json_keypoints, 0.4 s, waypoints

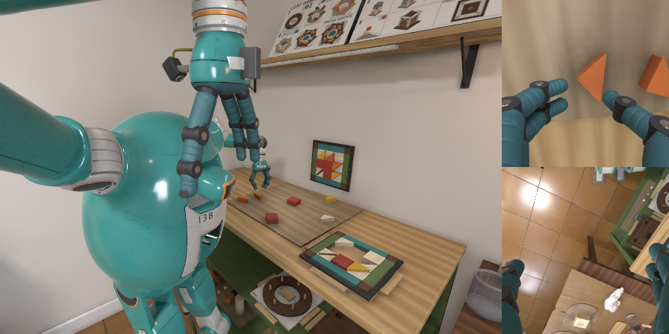R 327 -250 452, 0 0 -100, 0 100 0, 126, tips 0 -75 146, 12 74 147, -12 74 147. L 49 606 74, 1 -2 -100, -61 -80 1, 36, tips 0 27 145, 12 -26 147, -12 -26 147. Base. Camera 472 -506 534, -38 88 -28, 92 39 0
{"right": {"points": [326.5, -249.9, 571.5, 326.4, -322.8, 451.4, 326.8, -176.7, 451.6], "thumb": [0.0, -74.9, 145.6], "index": [11.5, 73.6, 146.7], "middle": [-11.5, 73.6, 146.7]}, "left": {"points": [48.3, 608.0, 194.3, 32.4, 583.7, 74.5, 66.4, 628.3, 74.1], "thumb": [0.0, 27.0, 145.5], "index": [11.5, -26.1, 147.0], "middle": [-11.5, -26.3, 146.7]}, "base": [0.0, 0.0, 0.000]}

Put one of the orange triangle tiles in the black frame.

{"right": {"points": [326.9, -249.9, 571.1, 326.6, -322.8, 451.0, 327.0, -176.7, 451.2]}, "left": {"points": [48.4, 594.7, 189.7, 32.1, 571.4, 69.7, 66.7, 615.9, 69.6], "thumb": [0.0, 27.3, 145.5], "middle": [-11.5, -26.1, 146.8]}, "base": [-0.1, -0.1, 0.000]}
